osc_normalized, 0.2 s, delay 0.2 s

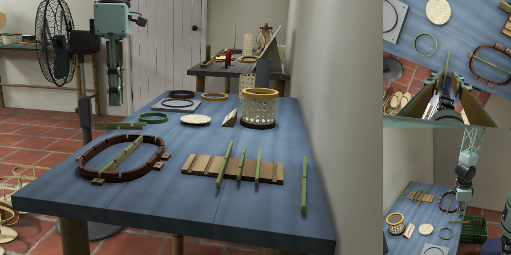R 454 208 96, 2 -8 -100, 26 -96 8, 32. Camera 856 -691 310, -19 93 -30, 98 21 2

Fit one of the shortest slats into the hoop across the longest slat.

[0.011, -0.001, 0.000, 0.041, 0.005, -0.001, 0.63]
